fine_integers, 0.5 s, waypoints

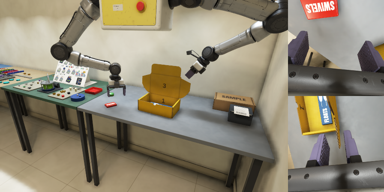R 283 -222 249, 3 61 -79, 100 -5 1, 30. L 115 218 100, 0 0 -100, 67 -75 0, 94. Base. Camera -758 -396 503, 84 39 -37, 43 -90 2
28265,-22229,24916,-18898,-18088,-6512,2996,11516,21788,9993,-29312,-11184,-4,9400,0,0,0

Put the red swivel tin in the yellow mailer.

28270,-22208,24896,-18900,-18087,-6509,2996,10359,25532,8363,-27269,-15575,-99,9400,-3,3,2
